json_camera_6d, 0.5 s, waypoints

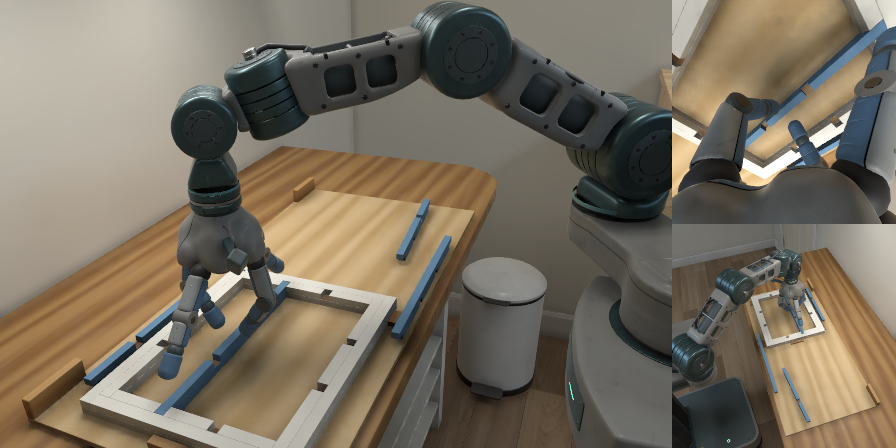R -134 124 744, 3 90 43, -92 -14 37, 24, tips 0 -21 157, 124 0 138, 0 22 158, -124 0 139. Camera 481, -3 -90 -43
{"arm": {"position": [-0.134, 0.124, 0.744], "rotation": [-0.399, 0.403, -0.824, -0.917, -0.143, 0.373], "gripper": 0.024, "thumb": [0.000, -0.021, 0.157], "index": [0.124, 0.000, 0.138], "middle": [0.000, 0.022, 0.158], "ring": [-0.124, 0.000, 0.139]}}

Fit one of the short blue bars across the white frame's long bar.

{"arm": {"position": [-0.142, 0.116, 0.742], "rotation": [-0.398, 0.404, -0.824, -0.917, -0.142, 0.374], "gripper": 0.019, "thumb": [0.000, -0.019, 0.156], "index": [0.124, 0.000, 0.138], "middle": [0.000, 0.017, 0.156], "ring": [-0.124, 0.000, 0.139]}}
